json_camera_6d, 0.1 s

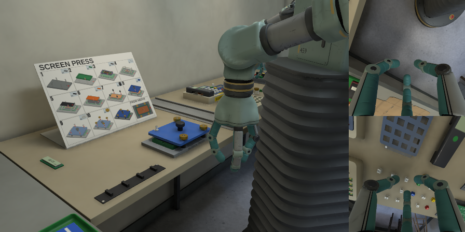R 428 -224 1606, 0 94 33, 77 -21 60, 37, tips 0 -27 147, 23 13 147, -23 14 147. L 130 96 642, 0 94 33, 90 -15 42, 36, tips 0 26 146, 23 -13 147, -23 -13 147. Base. Camera 1229, 0 -94 -34
{"right": {"position": [0.428, -0.224, 1.606], "rotation": [-0.640, -0.256, 0.724, 0.768, -0.210, 0.605], "gripper": 0.037, "thumb": [0.000, -0.027, 0.147], "index": [0.023, 0.013, 0.147], "middle": [-0.023, 0.014, 0.147]}, "left": {"position": [0.130, 0.096, 0.642], "rotation": [-0.441, -0.299, 0.846, 0.897, -0.148, 0.416], "gripper": 0.036, "thumb": [0.000, 0.026, 0.146], "index": [0.023, -0.013, 0.147], "middle": [-0.023, -0.013, 0.147]}, "base": [0.000, 0.000, 0.000]}

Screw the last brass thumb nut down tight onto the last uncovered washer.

{"right": {"position": [0.468, -0.225, 1.658], "rotation": [-0.781, -0.213, 0.587, 0.625, -0.265, 0.734], "gripper": 0.037, "thumb": [0.000, -0.027, 0.147], "index": [0.023, 0.013, 0.147], "middle": [-0.022, 0.014, 0.147]}, "left": {"position": [0.130, 0.096, 0.642], "rotation": [-0.441, -0.300, 0.846, 0.897, -0.148, 0.416], "gripper": 0.037, "thumb": [0.000, 0.027, 0.146], "index": [0.023, -0.014, 0.147], "middle": [-0.023, -0.013, 0.146]}, "base": [0.000, 0.000, 0.000]}
